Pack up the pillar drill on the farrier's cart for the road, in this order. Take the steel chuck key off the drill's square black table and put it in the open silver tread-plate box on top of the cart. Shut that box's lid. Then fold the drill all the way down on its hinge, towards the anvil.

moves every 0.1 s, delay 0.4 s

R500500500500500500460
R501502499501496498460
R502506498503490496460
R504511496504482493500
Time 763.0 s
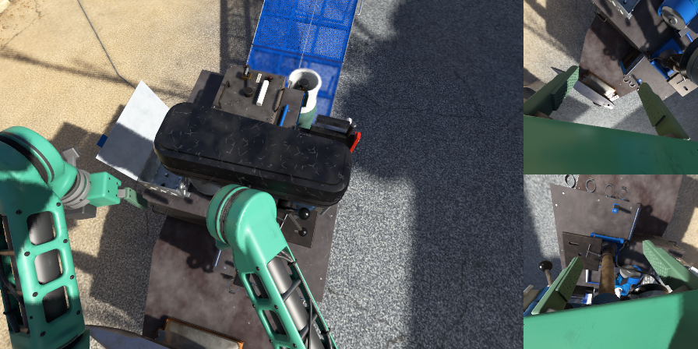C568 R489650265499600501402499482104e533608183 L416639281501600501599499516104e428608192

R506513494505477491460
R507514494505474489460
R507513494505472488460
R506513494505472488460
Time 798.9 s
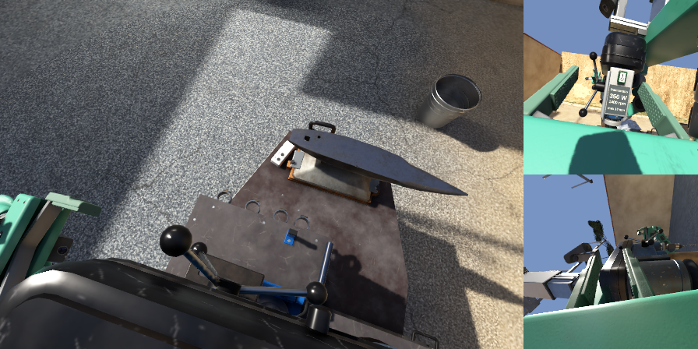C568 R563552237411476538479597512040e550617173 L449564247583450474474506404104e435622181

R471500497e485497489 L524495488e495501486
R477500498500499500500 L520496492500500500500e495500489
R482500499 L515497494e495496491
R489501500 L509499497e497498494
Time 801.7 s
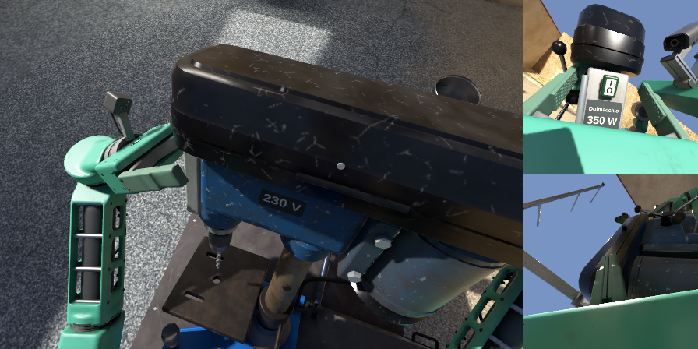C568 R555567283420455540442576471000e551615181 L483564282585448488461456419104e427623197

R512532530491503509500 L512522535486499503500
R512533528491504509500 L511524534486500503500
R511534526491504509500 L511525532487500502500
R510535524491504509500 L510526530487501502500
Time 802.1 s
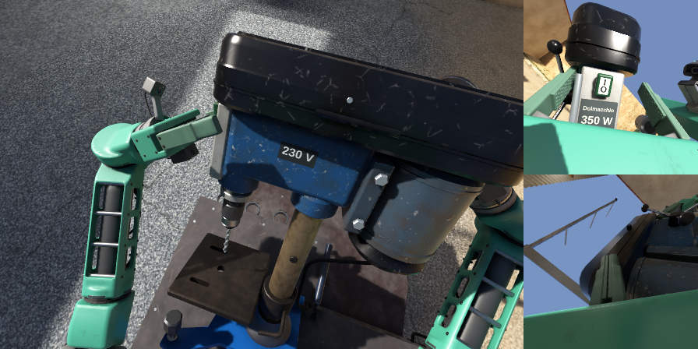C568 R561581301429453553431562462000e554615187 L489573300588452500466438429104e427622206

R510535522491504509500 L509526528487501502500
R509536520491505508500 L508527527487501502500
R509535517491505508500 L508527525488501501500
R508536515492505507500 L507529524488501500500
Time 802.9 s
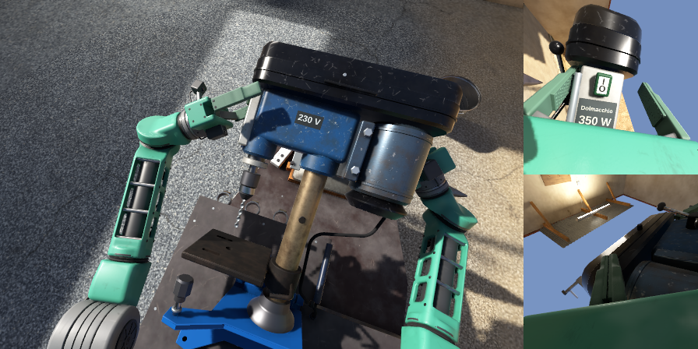C568 R570619326449464578414528457000e557615197 L500602330593470520479411460104e429620222

R505530506494505505500 L504525515489501499500
R504525505495505504500 L503521512491501499500
R504521504496504504500 L502517510491501498500
R503516503497503504500 L502513508492501498500
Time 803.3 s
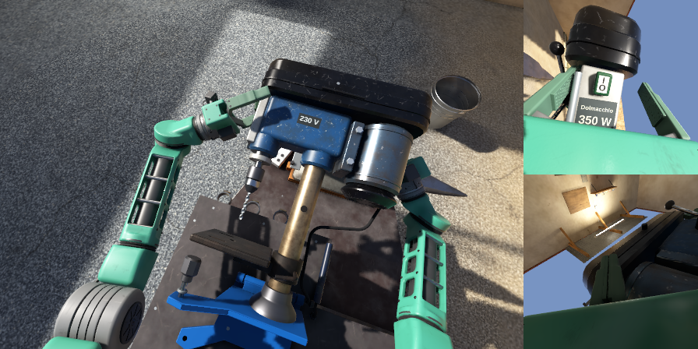C568 R572641333459475588409513461000e558616201 L503620340594480527486404478104e431619229

R503512502498503504500e500504503 L501509507493501497500
R503506502500503503500e499505501 L501504506495502497500e502493514
R503503502501502502500 L500501506496502496500e502491514
R503496503502502502500 L500495506497502496500
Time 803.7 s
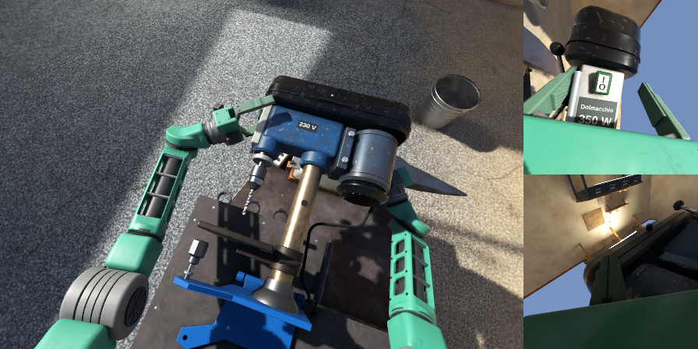C568 R573660335467488594406502467000e559616204 L505638346595490531492401494104e432618235

R504493505503502502500 L500492506498501495500
R504489505504501502500 L500489506498501495500
R504486506504501501500 L500486506499501494500
R504484507504501501500 L501484507500502495500
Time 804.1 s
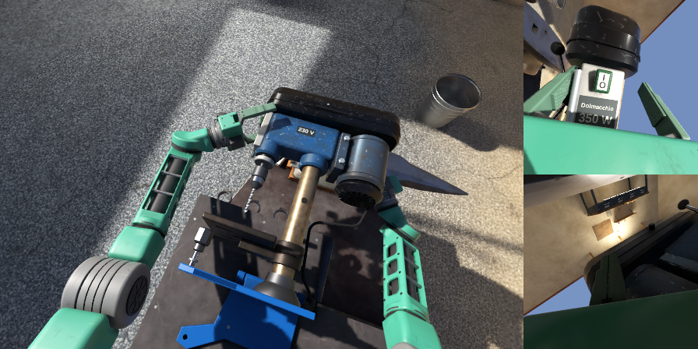C568 R573673334472498596404495472000e559617206 L506649348595498533496400504104e433616240

R505483507505501501500 L501483507500502495500
R505484508505501501500e499503498 L501484508499501494500
R505484508505501501500e498506497 L501484508499501494500e500499504
R505484508505501501500 L501484508500501494500e501493508
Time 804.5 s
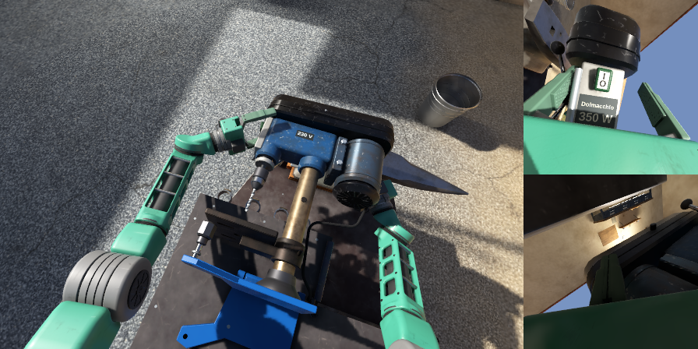C568 R573681333475504597404491475000e559617207 L506656348594502533498401511104e434615243

R505482509505501501500 L502482509500501494500e501491510
R506482511 L502482510
R505487509 L501487508502501494500
R505493508 L501492507
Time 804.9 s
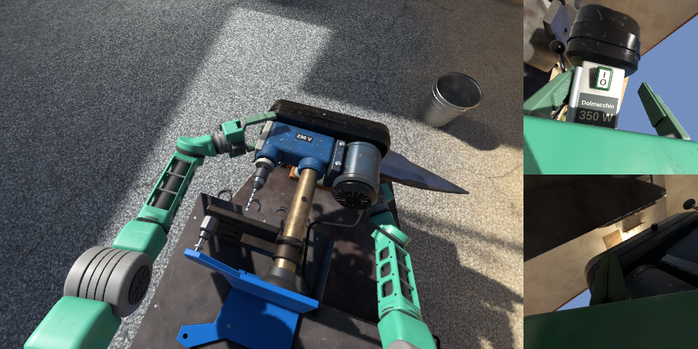C568 R573686332477508597403488478000e559618207 L506661348594506533500401516104e434614244

R504499507 L501497506
R504504506 L501502505
R503507504 L501505504
R501507500 L501506501
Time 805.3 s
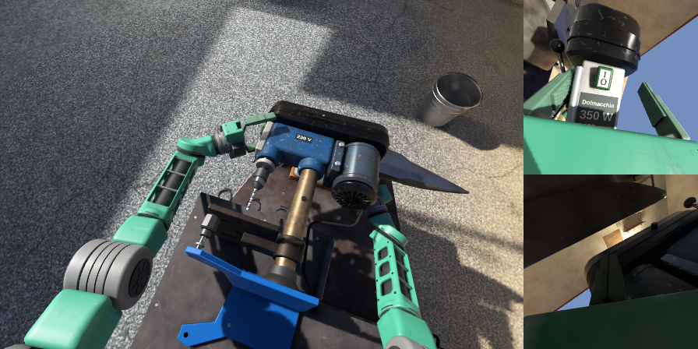C568 R573688332477507597403488478000e559618208 L506663348595504532499402517104e434612247

R499505498
hold
hold
hold
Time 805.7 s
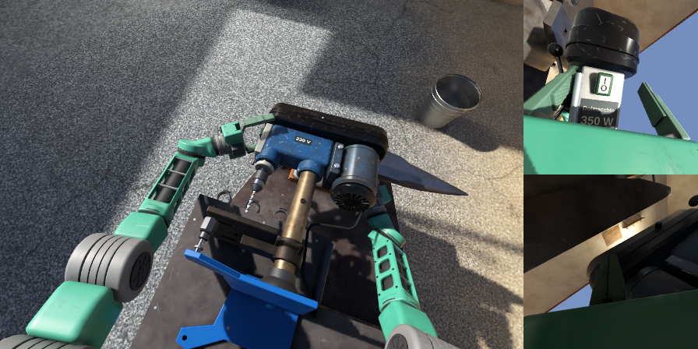C568 R574689333478503597403489478000e561618212 L505663349595501532496401516103e434612249

hold
hold
R501499501
hold
hold
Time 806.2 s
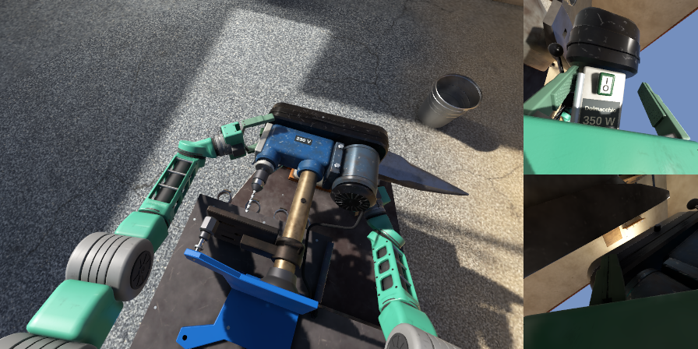C568 R573690332477504597403489478000e561618212 L505664349595500532495401516103e434612250

R512500498499501499540e502503494 L494504500
R524501495498501499540e507503492 L486505500
R538501491497501499540e514499495 L476505500
R545501490497501499540 L471504499
R552499490496502498540 L466500500
R554496493495503498540e522491499 L465495500
R552488499494503498540e517493495 L468484499
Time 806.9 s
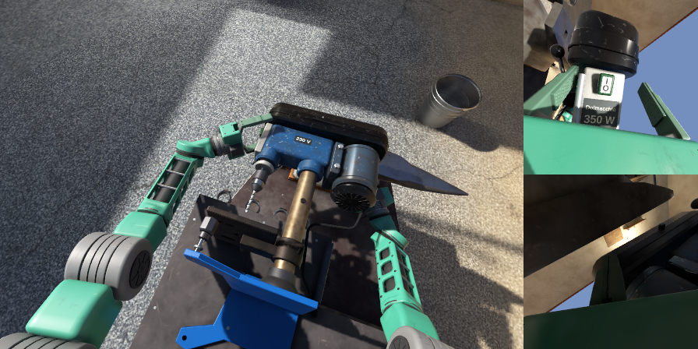C568 R578690331478505598403489479000e562618211 L503664349595500532495401516104e433612250

R549480506493503498534e513493496 L472474499
R542469515494503497500e509491499 L480467499
R534463523495503497500e506489503 L485466500e495502482
R525460527496502498500e502494503 L488467499e497503484
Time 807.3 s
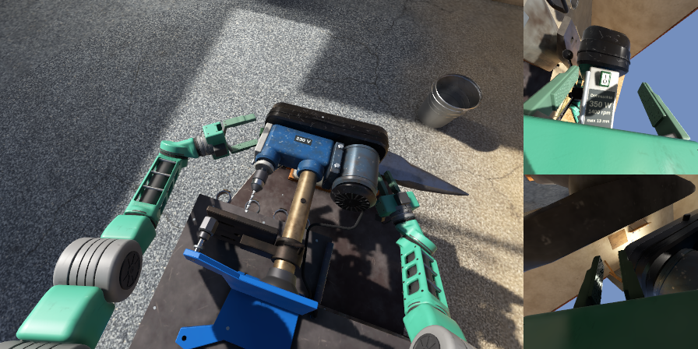C568 R597689328481510598402490482030e571615211 L490664349595500533495401515104e428614248

R519459528496502499500 L488470498
R513463526496501499500 L490472499
R510465524497501499500 L491475499
R508472520498501499500 L493479500
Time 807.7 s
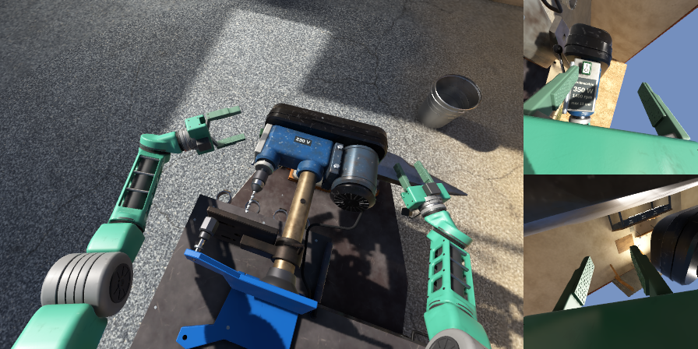C568 R613680332485518597401492486064e575613211 L482654349595501532495401516104e425615241

R507477516 L494483499
R503488509e505483509 L496490499e499500498
R501494504e504489506 Le500499499
Re501495502 Le500500500
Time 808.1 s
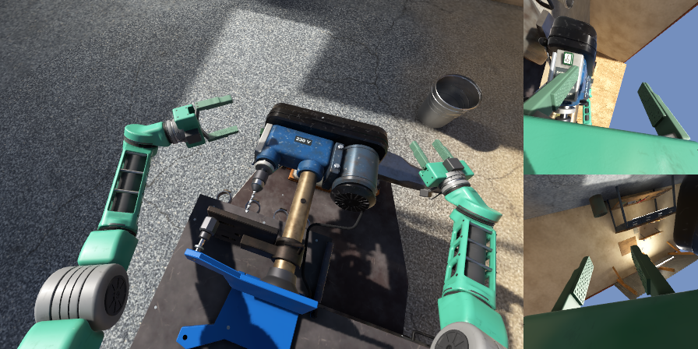C568 R620665343487524596401493488064e576609214 L477642348595501532495401516104e424615237

L500500500
hold
hold
hold
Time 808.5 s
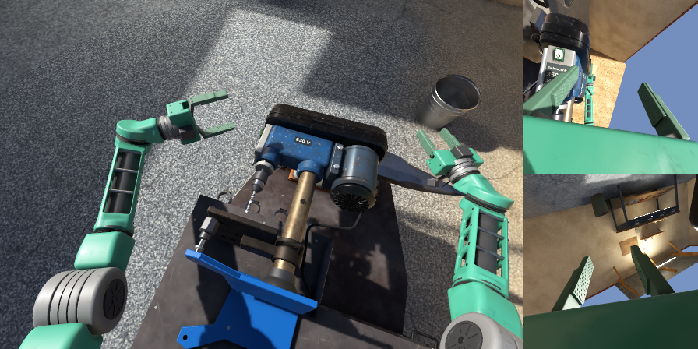C568 R621659347488524596401494489064e578604217 L476638348595501532495401516104e424616236

hold
hold
hold
hold
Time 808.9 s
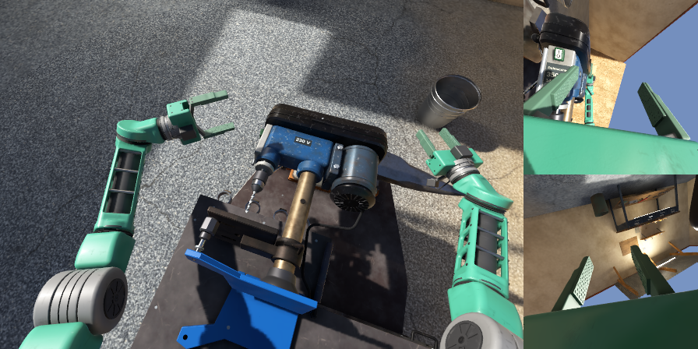C568 R621659347488524596401494489064e578604217 L476638348595500532495401516104e424616236

hold
hold
hold
hold
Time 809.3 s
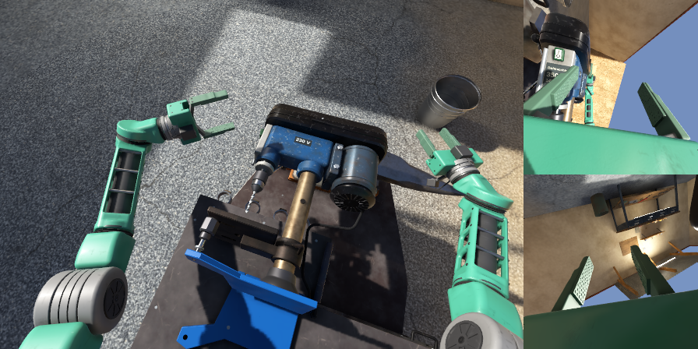C568 R621659347488524596401494489064e578604217 L476638348595500532495401516104e424616236

hold
hold
hold
hold
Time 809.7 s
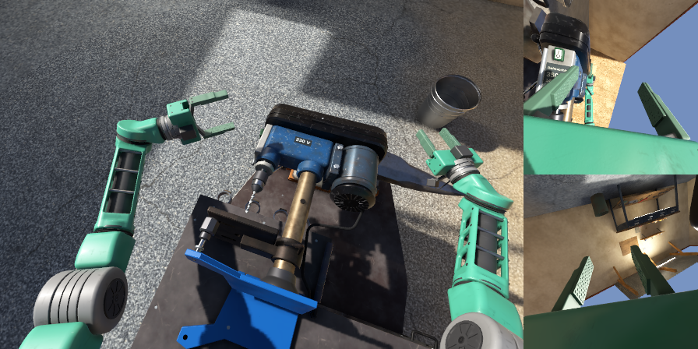C568 R621659347488524596401494489064e578604217 L476638348595500532495401516104e424616236

done
